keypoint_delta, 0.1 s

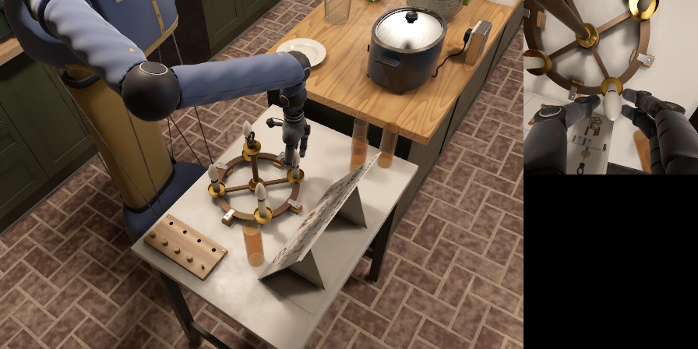R 33 1123 1006, 1 100 -1, 33 0 94, 35, tips 0 -29 177, 15 28 178, -15 28 178. Base. Camera 1255, -5 77 64, 100 7 0

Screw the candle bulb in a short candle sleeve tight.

R501500499521499503480499500t500500500i500500500m500500500 B500500500
